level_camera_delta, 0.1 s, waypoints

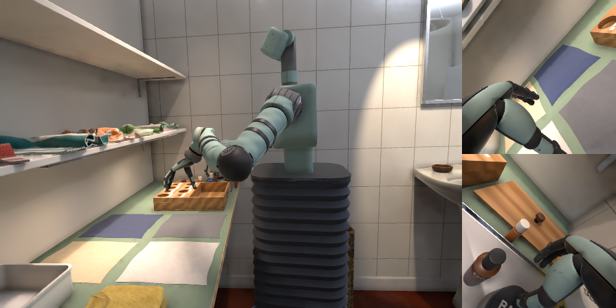R -133 373 1777, 3 100 0, -98 3 19, 52, tips 12 3 104, 18 67 105, 4 68 105. L -191 254 1016, 0 100 0, 100 0 -9, 81, tips 13 10 103, 18 -89 104, 3 -90 105. Base. Camera 438, -1 14 99, 100 4 0

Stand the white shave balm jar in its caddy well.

R500512500500500504483t501514500i500495500m500498499 L498501502500501500500 B500500500
